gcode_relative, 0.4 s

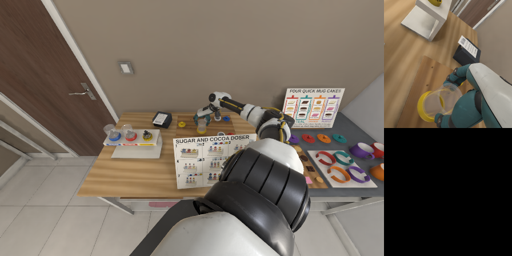R 390 -567 151, 0 0 -100, 87 48 0, 50, tips 15 15 124, 24 80 125, 6 81 125, -10 42 56, -22 41 51. Base. Head -49 47. Camera 42 -67 757, 45 -51 -73, -75 -66 0

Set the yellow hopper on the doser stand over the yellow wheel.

G91 G1 X45.4 Y70.3 Z52.5 A0.2 B-0.2 C1.4 S35.6
